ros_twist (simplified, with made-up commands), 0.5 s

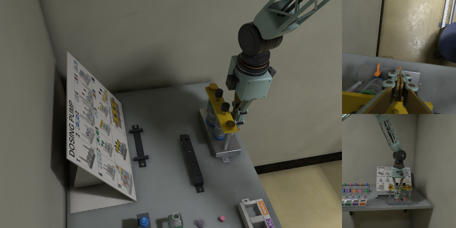R 261 -689 85, 1 0 -100, 1 100 0, 0. Base. Camera 658 -42 885, -18 -66 -73, -98 22 4

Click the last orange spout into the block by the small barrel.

twist: {linear: {x: 0.000, y: 0.000, z: 0.038}, angular: {x: 0.00, y: -0.01, z: 0.00}}
gripper: {position: 0.016}
cmd_vel: {linear: {x: 0.000, y: 0.000}, angular: {z: 0.000}}
